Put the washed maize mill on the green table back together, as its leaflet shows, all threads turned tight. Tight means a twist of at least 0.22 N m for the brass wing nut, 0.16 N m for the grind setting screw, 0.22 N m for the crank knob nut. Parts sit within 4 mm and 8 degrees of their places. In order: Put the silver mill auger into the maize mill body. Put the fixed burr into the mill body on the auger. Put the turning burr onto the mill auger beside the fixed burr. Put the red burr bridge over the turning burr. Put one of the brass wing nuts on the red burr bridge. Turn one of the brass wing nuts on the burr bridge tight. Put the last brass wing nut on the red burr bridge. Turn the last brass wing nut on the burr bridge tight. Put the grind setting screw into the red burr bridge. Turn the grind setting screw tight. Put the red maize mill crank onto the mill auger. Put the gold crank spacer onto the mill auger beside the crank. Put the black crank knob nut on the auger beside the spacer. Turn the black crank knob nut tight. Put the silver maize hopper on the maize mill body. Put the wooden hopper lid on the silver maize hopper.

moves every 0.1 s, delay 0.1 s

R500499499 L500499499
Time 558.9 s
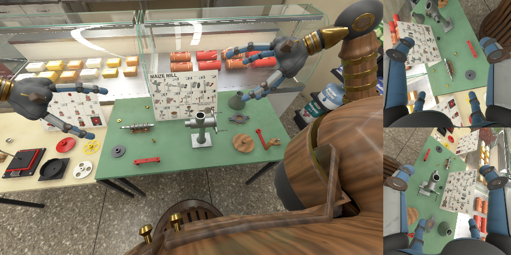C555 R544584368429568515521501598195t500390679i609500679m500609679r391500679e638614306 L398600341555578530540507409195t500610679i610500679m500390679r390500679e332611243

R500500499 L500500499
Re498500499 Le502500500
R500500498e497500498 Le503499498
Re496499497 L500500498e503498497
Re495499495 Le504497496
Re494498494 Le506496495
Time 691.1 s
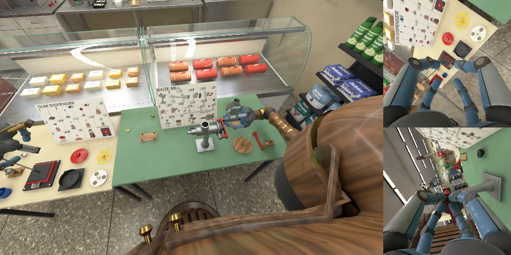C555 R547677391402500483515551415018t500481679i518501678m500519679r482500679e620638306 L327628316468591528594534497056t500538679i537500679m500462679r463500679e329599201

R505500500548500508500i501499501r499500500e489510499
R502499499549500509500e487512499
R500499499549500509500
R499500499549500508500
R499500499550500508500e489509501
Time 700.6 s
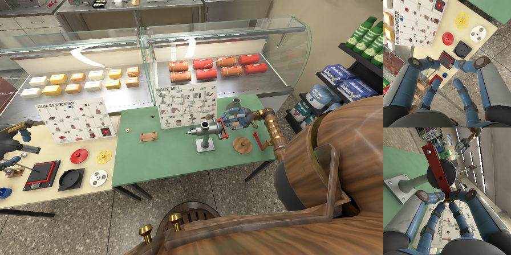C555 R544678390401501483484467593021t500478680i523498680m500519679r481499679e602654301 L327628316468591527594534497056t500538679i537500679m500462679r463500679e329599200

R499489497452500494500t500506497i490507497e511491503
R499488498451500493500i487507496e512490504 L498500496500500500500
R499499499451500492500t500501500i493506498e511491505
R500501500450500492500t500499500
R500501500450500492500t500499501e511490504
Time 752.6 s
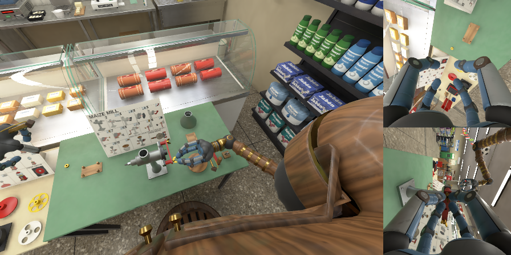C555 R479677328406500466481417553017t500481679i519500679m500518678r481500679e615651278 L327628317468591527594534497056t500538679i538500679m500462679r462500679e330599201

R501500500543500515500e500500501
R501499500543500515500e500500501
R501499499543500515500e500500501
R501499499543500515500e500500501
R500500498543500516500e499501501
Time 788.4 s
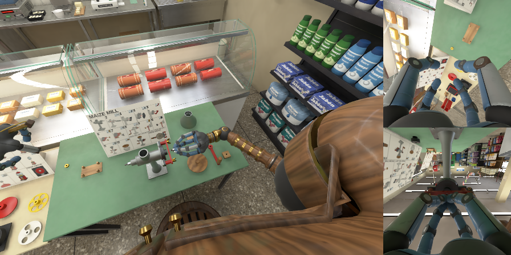C555 R473677341406501466523429433005t500488678i512499677m499513677r487501678e610653291 L327628316468591527594534497056t500538679i538500679m500462679r462500679e330599201

Rt499514492
Rt498514491
Rt498514491
Rt498514491
Rt498514492
Rt498514492
R500500500500497499500t498514492
R499500501500493498500t498514491
R498500501501493499500t498514491
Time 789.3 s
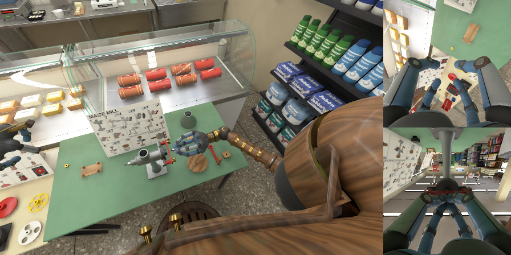C555 R473677341406501465524429434005t500488679i512499677m499513677r487501678e609652293 L327628316468591527594534497056t500538679i538500679m500462679r462500679e330599201

R497499500t498514491
R496499497t498514492i489504494
R496499496t498514492
R496499497t498514492
R496499498t498514491
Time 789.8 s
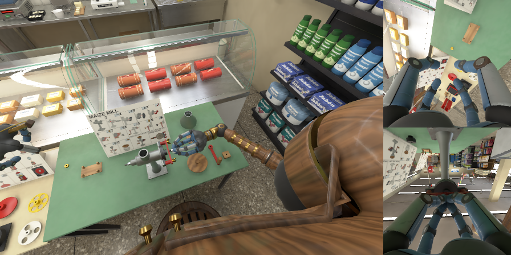C555 R471677341409503459528429435005t500488679i512499677m499513677r487501678e607653297 L327628316468591527594534497056t500538679i538500679m500462679r462500679e330599201

R497500498495500498500t498514491
R499500498488500496500t498515491m505490495e501496508
R499501498475500491500t498515491
R499501498460500485500t498515491e507489517
R499501498451501482500t498515491e509486520
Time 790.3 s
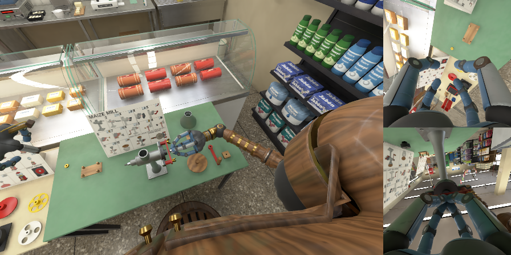C555 R470677340409501458522416451005t500488679i512499677m499513677r487501678e607651300 L327628316468591527594534497056t500538679i538500679m500462679r462500679e329599201

R499501497449501482500t498515491e509484520
R499501497449500481500t498515491i489505494
R499501497448500481500t498515491e509483520
R499500497448501481500t498515491m504491495e510481521
R499500497449500481500t498515491
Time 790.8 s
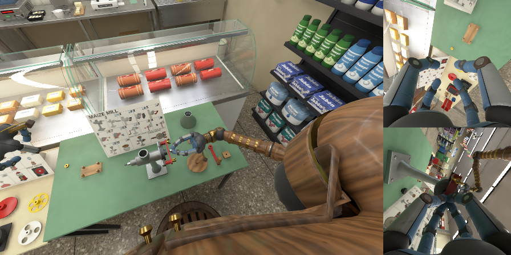C555 R470677340408493461489410543005t500488679i512499678m500513677r487501678e613642310 L327628316468591527594534497056t500538679i538500679m500462679r462500679e329599201

R499500497450500482500t498515491e508478522
R499499497453500483500t498515491
R499499497455500483500t498515490e506486511
R499499497455500483500t498515490e505494501
R499499498455500484500t498515490e504496498
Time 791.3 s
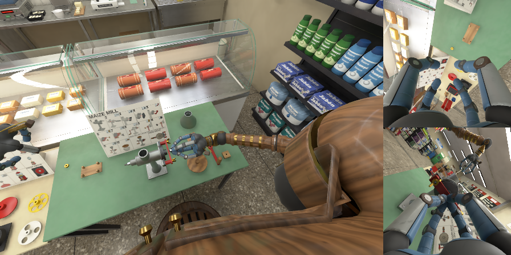C555 R470677339405492469470487595005t500488679i512499677m500512677r487501678e618632319 L327628316468591527594534497056t500538679i538500679m500462679r462500679e329599201

R499498498456500484500t498515490e504496500
R499498498457499484500t498515490e504494502
R499498499457499485500t498515491e503493504
R499498499457500485500t498515491i490506494e503491507
R499498499457500484500t498515491m505492496e503491509
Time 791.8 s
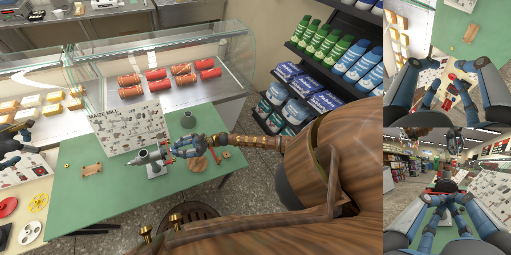C555 R470677339404497474479569569005t500488678i512499677m499512677r487500678e621629318 L327628316468591527594534497056t500538679i538500679m500462679r462500679e329599201

R499498499457499484500t498515491e501491510
R498498499457499485500t498515491e499490512
R498499500457500485500t498515491e498490513
R498499500457500485500t498515491e498491513
R498499500457500485500t498515491i490506495e497492513
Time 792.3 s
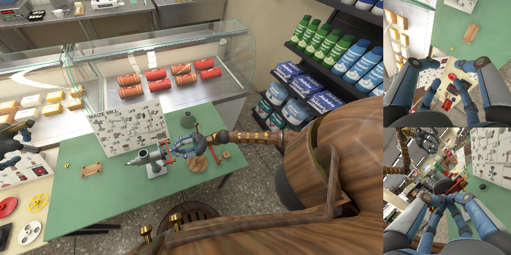C555 R470676339404504473506600495005t500488678i512499677m499512677r487500678e622623323 L327628316468591527594534497056t500538679i538500679m500462679r462500679e329599201

R498499500457500485500t498515491e495493513
R498499500457500485500t498515491e494494513
R498500500457500485500t498515491e493496512
R498500500457500485500t498515491e493498511
R498500500457500485500t498515491e492500509
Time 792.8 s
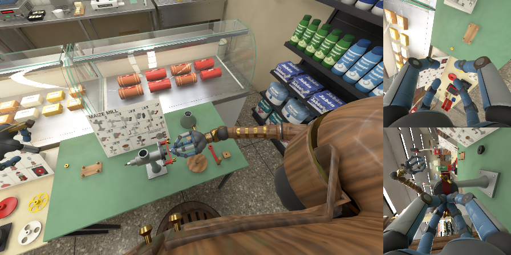C555 R470676340406508468531559425005t500488678i512499677m499512677r487500678e621619330 L327628316468591527594534497056t500538679i538500679m500462679r462500679e329599201

R498501500457500485500t498515491e492502507
R499501500463500487500t498515491i490506495e493504504
R502500501479500492500t498515491r519491488e498505498
R504500501t498515491
R504500500499501500500t498515491
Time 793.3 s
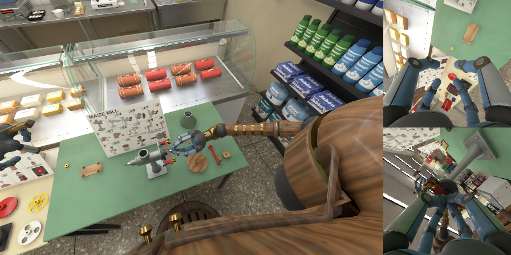C555 R470676340408507462538492408005t500488678i512499678m499513677r487501678e618619332 L327628316468591527594534497056t500538679i538500679m500462679r462500679e330599201

Rt498515491i490506494
Rt498515491
Rt498515491
Rt499510494i494504497m504494497r513496493
R502500499500501501500t500502498i498501499m501499499r503498498e501507493
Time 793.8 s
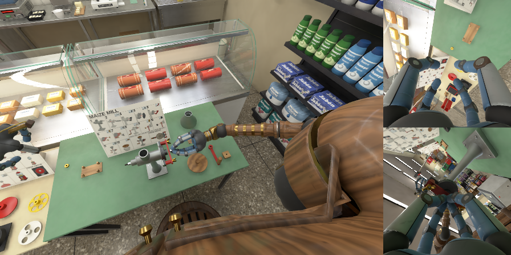C555 R470676340408507462537491408005t500488679i512499678m499513677r487501679e619620331 L327628316468591527594534497056t500538679i538500679m500462679r462500679e330599201

R502500499500502501500t500499500i501500500m500501500r499500500e502511487
R507500501t500499500i502500500m500502500r499499500e504509487
R511500503506501504500t500499500i502501500m501502500r498499500e505510484
R511501502524501514500t500498500i502500500m501502500
R508502500540501521500t500496500i503500500m500503500r497500499
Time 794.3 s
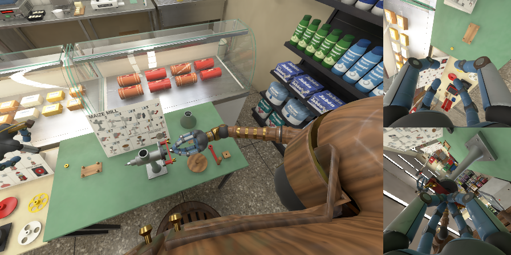C555 R473677341407505465536502407009t500486679i514499678m499515677r485501679e621624325 L327628316468591527594534497056t500538679i538500679m500462679r462500679e330599201

R504501499548500521500t500496500i503500501m500502501r497500500
R501500498550500519500i503501501m500502501
R499499499550500518500
R500500499548499517500e486524475
R501500500544499516500i501500500e489516484
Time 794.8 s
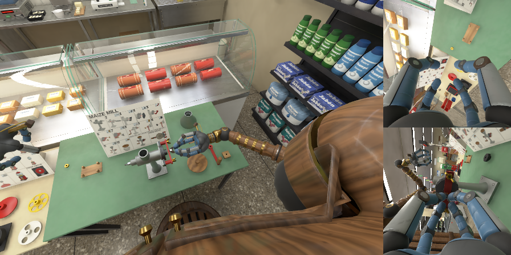C555 R474677341406500466518585451016t500482679i518500679m499518678r482501679e617642303 L327628316468591527594534497056t500538679i538500679m500462679r462500679e330599201

R501499500540500515500e491512488
R501499499541500515500m501501500
R500500498546500516500
R500499499549500517500
R501499499548499517500
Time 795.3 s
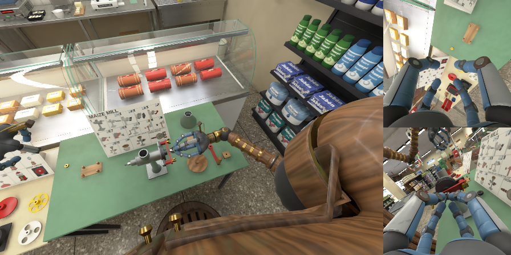C555 R474677341406500467489594533017t500482679i518500679m500518678r482501679e611652292 L327628316468591527594534497056t500538679i538500679m500462679r462500679e330599201

R501500499548499517500
R501500500548499517500
R501499500547499517500
R501499499546500517500
R501499499545500516500e487508492
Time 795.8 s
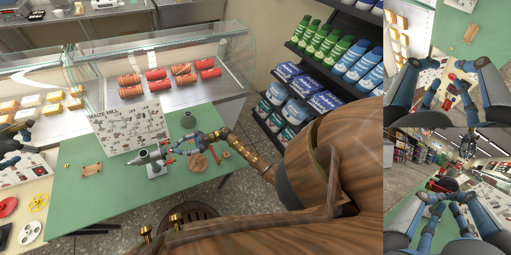C555 R474677341406500466467523592017t500482679i518500679m500519678r482501679e600661281 L327628316468591527594534497056t500538679i538500679m500462679r462500679e330599201

R501499499544499515500e494503499
R501499499544499515500e498501502
R501500500544500516500e499500502
R501500500544500516500e500500501
R500500499543500515500e499500501
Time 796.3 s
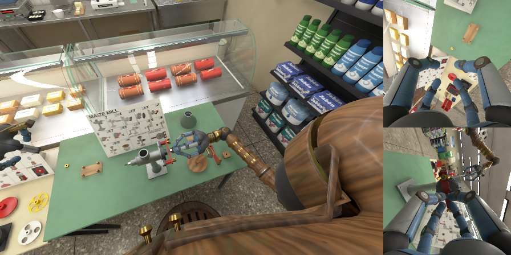C555 R474677341406500466474437573017t500482679i518500679m500519678r482501679e597663278 L327628316468591527594534497056t500538679i538500679m500462679r462500679e330599201

R499499498543500515500e499501501
R496499497541500515500e497501501
R490500495535500513500e494503501
R487500494e495502502
R492499496486500495500
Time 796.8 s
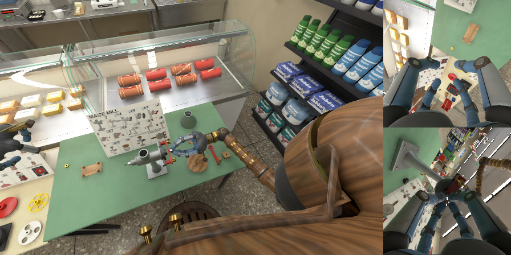C555 R471677340406500466496401512018t500482679i518500679m501519679r482501679e596663278 L327628316468591527594534497056t500538679i538500679m500462679r462500679e330599201

R499499498462500486500
R503500500454500483500
R502499500452500483500m499499500
R502499500452500483500m498499500
R501500499453501483500
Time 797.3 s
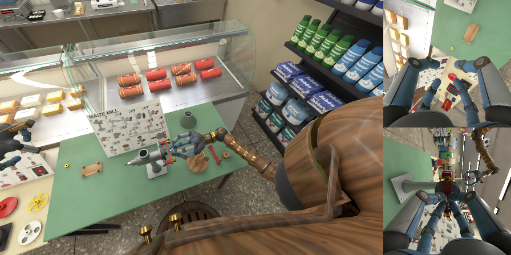C555 R469677339406500466473439574019t500481679i519500679m501519679r482501679e602659285 L327628316468591527594534497056t500538679i538500679m500462679r462500679e330599201

R501500499452501483500m498499500e517484521
R502500499451500483500
R502500499451500483500t500501499m498499500
R501499499451501483500e515480526
R501499499450501482500m497498499
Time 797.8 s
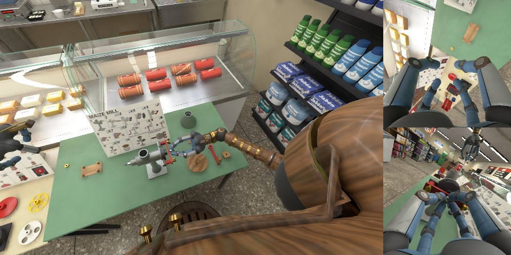C555 R469677339406500466468533589019t500481679i519500679m501519679r482501679e611650297 L327628316468591527594534497056t500538679i538500679m500462679r462500679e330599201

R501500500450500482500
R501500499451500483500e509477530
R502500499451501483500
R502499499451501483500t500502500e506475530
R501499499451500483500
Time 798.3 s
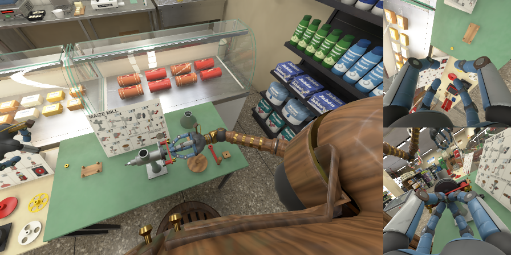C555 R469677339406500466493598520018t500481679i519500679m499519679r482501679e617637313 L327628316468591527594534497056t500538679i538500679m500462679r462500679e330599201

R501500500454500483500
R501500500457500484500t500501499
R501499499457500485500m500499500e499489514
R501499499457501485500e499498503
R501499499457501485500e500501499
